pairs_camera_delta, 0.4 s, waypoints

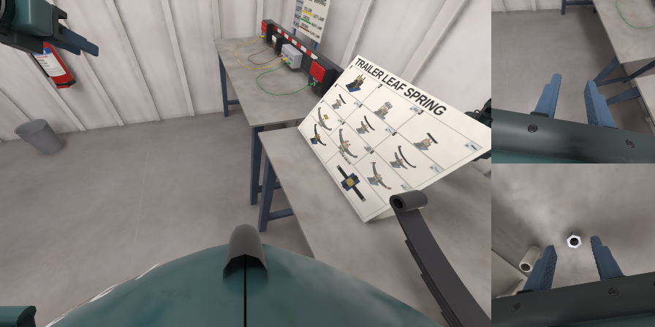R 589 12 577, -1 66 75, 98 16 -14, 46. L -335 -237 387, 14 -11 98, 98 14 -12, 32. Base. Head 0 48. Camera 480, 0 -67 -74

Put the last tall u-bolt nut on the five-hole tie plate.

R: position x=+1 y=+17 z=+19 rotation rx=+0.1 ry=+0.3 rz=+0.2 | L: position x=+0 y=+0 z=+0 | base forward=+0 left=+0 turn_left=+0.0 | head pan=+0.0 tilt=-0.1
